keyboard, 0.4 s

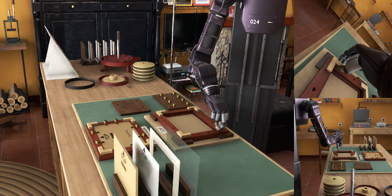R 277 499 1054, -1 100 -2, 36 -2 -93, 9, tips 12 27 105, 20 49 106, 6 49 106, -8 36 47, -18 35 43. Base. Camera 568, 1 35 94, 100 -2 0

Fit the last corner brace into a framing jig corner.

> d1 f5 w1 k1 e1 x9
